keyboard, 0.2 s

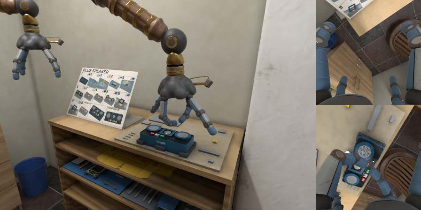R 76 257 609, 9 100 3, -76 9 -64, 14, tips 0 -17 163, 146 0 158, 0 17 163, -146 0 158. L -567 111 874, 0 100 0, 95 0 -30, 195, tips 0 110 179, 110 0 179, 0 -110 179, -110 0 179. Camera 373, 0 29 96, 100 -1 0

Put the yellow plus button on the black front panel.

R> d7 f1 s5 k1 e17
